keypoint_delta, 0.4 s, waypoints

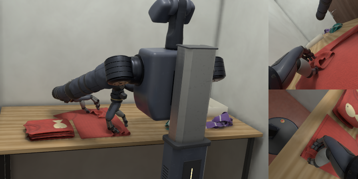R -22 577 1499, 54 82 18, -78 57 -26, 36, tips 15 21 125, 21 72 125, 4 73 125, -13 73 122, -28 75 109. L -189 582 1762, 54 82 18, -78 57 -26, 34, tips 15 -24 124, 21 -72 126, 4 -72 125, -13 -73 121, -28 -75 109. Base. Camera 610, 2 24 97, 100 -7 0

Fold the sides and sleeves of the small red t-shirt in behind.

R508485502491512498479509495t500500500i500501500m500500500r500500500l500500500 L506486502479509494492510498t499506501i500500500m500500500r500500500l500500500 B500500500
